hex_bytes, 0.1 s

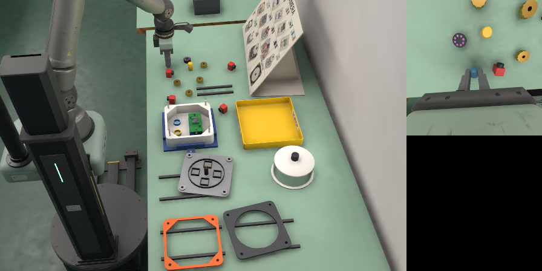R -162 1084 1378, 0 100 0, 9 0 -100, 17. Base. Camera 1912, -2 74 68, 100 3 0

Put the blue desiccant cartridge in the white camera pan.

801811773800800800FFD800800800
